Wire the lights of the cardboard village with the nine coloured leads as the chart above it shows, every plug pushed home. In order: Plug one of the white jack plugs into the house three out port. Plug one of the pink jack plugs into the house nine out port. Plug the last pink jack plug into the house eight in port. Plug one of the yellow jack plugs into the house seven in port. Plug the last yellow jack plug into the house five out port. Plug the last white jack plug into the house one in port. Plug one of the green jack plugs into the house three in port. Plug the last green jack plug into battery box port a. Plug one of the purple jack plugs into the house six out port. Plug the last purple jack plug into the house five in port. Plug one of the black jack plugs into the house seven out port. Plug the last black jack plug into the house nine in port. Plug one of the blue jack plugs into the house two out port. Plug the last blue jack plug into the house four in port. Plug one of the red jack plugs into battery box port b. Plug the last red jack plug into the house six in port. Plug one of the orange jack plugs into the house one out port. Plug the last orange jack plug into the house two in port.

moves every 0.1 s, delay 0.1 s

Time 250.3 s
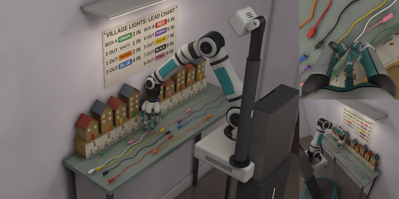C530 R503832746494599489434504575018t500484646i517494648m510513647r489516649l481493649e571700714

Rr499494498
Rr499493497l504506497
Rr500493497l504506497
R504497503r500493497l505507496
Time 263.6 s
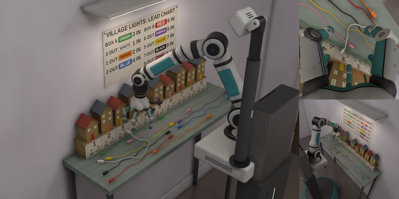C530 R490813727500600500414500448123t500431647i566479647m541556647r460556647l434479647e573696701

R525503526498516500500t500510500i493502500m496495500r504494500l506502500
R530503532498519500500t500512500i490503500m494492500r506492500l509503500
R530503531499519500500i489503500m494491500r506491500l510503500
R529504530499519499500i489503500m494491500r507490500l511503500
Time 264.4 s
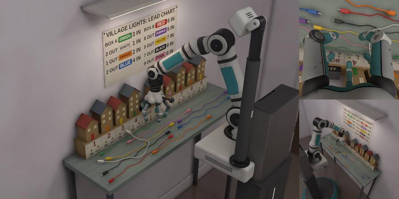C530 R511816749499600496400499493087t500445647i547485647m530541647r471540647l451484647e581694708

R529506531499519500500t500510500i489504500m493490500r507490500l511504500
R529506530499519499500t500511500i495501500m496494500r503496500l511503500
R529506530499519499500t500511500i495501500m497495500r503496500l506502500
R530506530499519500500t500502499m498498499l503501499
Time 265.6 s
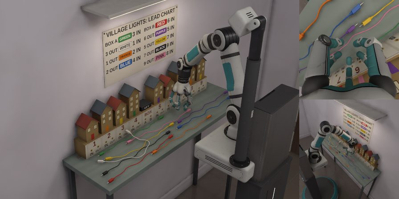C530 R547826789494599491431502572046t500466646i528491645m518524646r482524645l472491646e589698726

R527509528499518500500i502499501
R517505517499511499500
Rt500501500
R501499499501500500500
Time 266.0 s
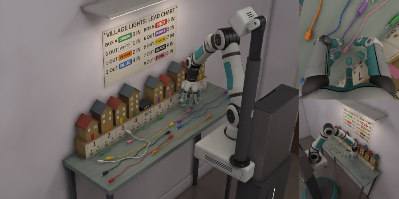C530 R557829800492599490450504586050t500466647i531490646m519527647r481527646l469490646e592701734

hold
hold
hold
hold
R500499499
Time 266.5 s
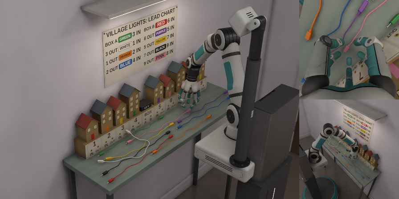C530 R558829800492599491450504587050t500467647i531490647m519527647r481527646l469490646e592701734

R499499499
hold
hold
hold
R499507498t500504500i497501500m498497500r501498500l503501500
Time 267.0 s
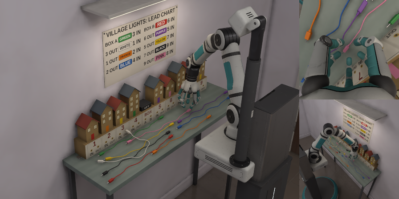C530 R557829800492599491450504587050t500467647i531490647m519527647r481527646l469490646e591701734

R497515497t500505500i496501500m497496500r502497500l504501500
R496518497r502497500
R497517498500501500500t500503499i496501499m498497499r502497499l504501499
R498513498t500506498i491503497m495493497r505493497l508503497
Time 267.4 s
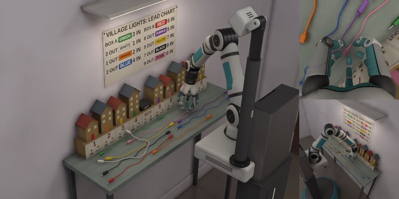C530 R556835800492599491450504587043t500471647i528491647m517524647r482525646l472491646e590703736

R500508499t500501500i499501500m499499500r500500501l501500500
R501505499t500503501i498501501m498497501r501498501l502501501
R501503499t500505502i496501502m498496502r502497502l504501502
R500502499t500509501i492503501m495493501r505493501l508503501
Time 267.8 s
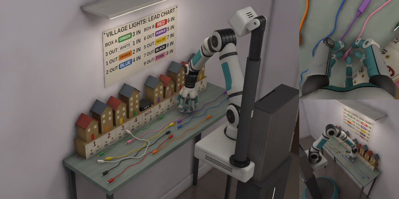C530 R555839799492599491451504587036t500474646i524492646m515521646r484522646l476492646e589705738

R501501500t500506500i490503500m497496500r507491500l510503500
Rt500506499i494502499m496495499r504495499l503501499
R502500501i496501498m498497498l504502498
R502500501t500507497i493502495m495493496r504492495l508504495
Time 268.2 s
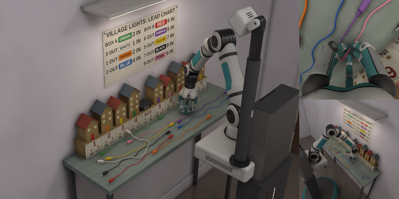C530 R555840799492599491451504587021t500483647i516495647m511515647r490517648l483493648e588705739

R502499501t500509496i488504493m492489494r507488493l513506493
R502499501t500510494i486505492m492488492r508486491l515507491
R502499501t500495502i504499503m503504503r498498501l498503501
R502497500i506498504l497503502
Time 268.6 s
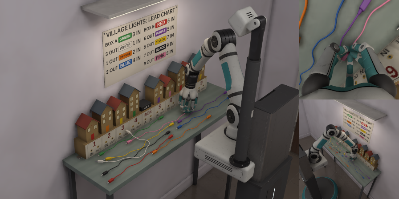C530 R556840800492599491451504587007t500490644i511496644m504507642r494515645l487492645e589705739

R501495500i506498504r496498502l496504503
R501491500i505499502r496496500l498505501
R501487499i501500500r497495499
R501483499i499500499r498494498
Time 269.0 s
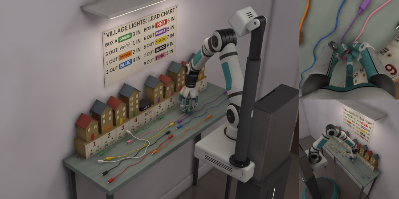C530 R556838800492599491451504587018t500484646i517495648m509513646r490516648l482493648e589705738

R500483499l502505498
R500488500r500493498l502506498
Rl503506498
Rr500492497l503507497
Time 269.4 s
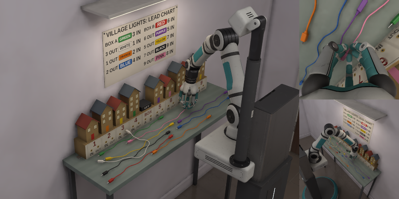C530 R556832800492599491451504587018t500484647i516495647m509513647r489516648l482493648e590702735

Rl504507497
R502499501r501492496
R506497508500498500500r500491496l504508497
R511494518500496500500r500491496l505508497
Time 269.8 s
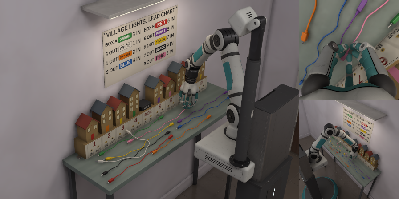C530 R556832801492599491451504587018t500484647i516495647m509513647r490515648l483493648e591702735

R518491530501493500500
R524489539501489500500r500490496l505509496
R528491541502483500500l505509496
R530494540502477500500
